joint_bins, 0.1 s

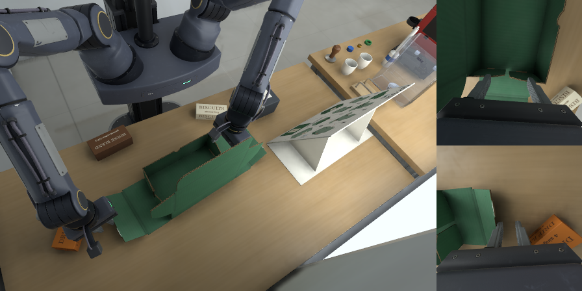R joints 31 48 11 82 -24 49 -13, 508 -361 38, -1 16 -99, 10 -98 -16, 25. L joints -6 50 16 99 -38 42 -36, 466 39 82, 1 -13 -99, -99 -11 1, 75. Torso joints 509. Base. Camera 766 -284 817, -37 37 -85, 51 85 15

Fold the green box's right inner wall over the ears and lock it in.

121 121 126 132 126 131 135 104 128 128 128 128 128 128 128 176 128 128 128 128
